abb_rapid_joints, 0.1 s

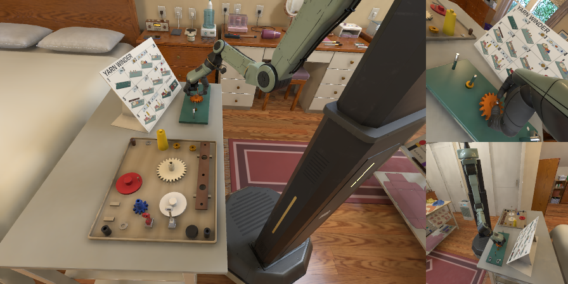R joints -4 15 78 36 -80 -73, 577 163 46, 0 2 -100, 26 96 2, 11, tips 22 35 129, 23 78 131, 8 53 87, -13 48 78. Torso joints 713. Base. Camera -282 526 630, 62 -35 -70, -45 -89 5
MoveAbsJ [-4.1,15.0,77.7,36.5,-80.4,-73.0], vmax, fine, tool0;
g_MoveTo 10.7;
Set_thumb [22.2,35.3,129.0];
Set_index [23.2,77.5,131.1];
Set_middle [8.1,52.6,87.0];
Set_ring [-13.4,48.3,78.1];
Set_torso [712.6];
Set_base [0.0,0.0,0.0];

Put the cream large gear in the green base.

MoveAbsJ [-4.1,15.0,79.4,36.3,-81.8,-71.9], vmax, fine, tool0;
Set_thumb [22.3,35.2,129.0];
Set_index [23.6,77.7,131.0];
Set_middle [8.1,52.8,89.7];
Set_ring [-13.4,48.3,79.4];
